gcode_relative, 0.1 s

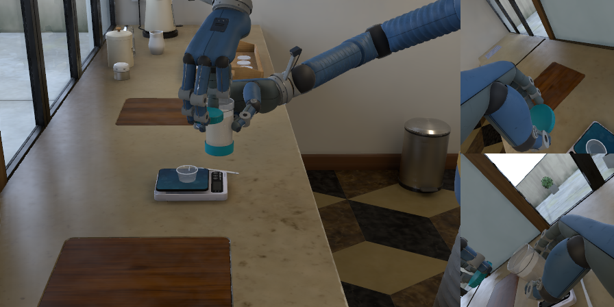R 796 -107 161, 34 90 -27, 94 -35 0, 63, tips 26 28 198, 42 116 200, 11 117 199, -19 69 90. L 831 62 254, 3 1 -100, -33 -94 -2, 68, tips 26 -20 198, 42 -113 200, 11 -114 199, -19 -69 90. Camera 804 1406 717, -2 -92 -39, -100 2 0

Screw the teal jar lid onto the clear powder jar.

T1 G91 G1 X-19.0 Y8.0 Z0.2 A0.0 B0.0 C0.0 S48.1
T2 G91 G1 X-17.0 Y-9.8 Z6.8 A-0.1 B0.1 C3.8 S52.8
